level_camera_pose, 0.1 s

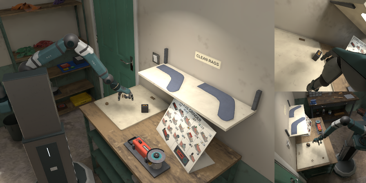R -110 1001 1468, 0 99 14, 100 0 -2, 61, tips 16 -6 124, 16 98 125, 6 44 74. Base. Camera 1139, -1 54 84, 100 2 0
R473750617500599514600500498061t500500500i500500500m500500500 B500500500

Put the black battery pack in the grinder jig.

R478752618500599514600500498037t499514501i500486501m500500499
